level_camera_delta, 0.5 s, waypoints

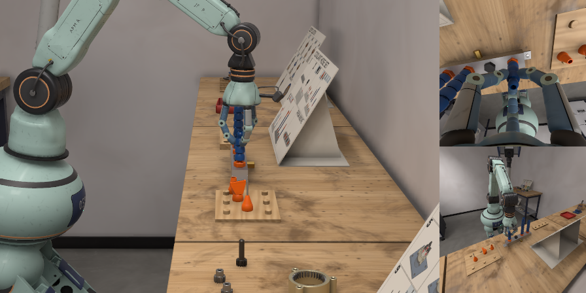R 52 446 1773, -3 100 0, -65 -2 -76, 17, tips 0 -16 146, 15 9 145, -14 8 146. Base. Camera 1410, 0 25 97, 100 0 0

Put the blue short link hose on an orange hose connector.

R500517500500500500508t500531479i464479468m537479466 B500500500
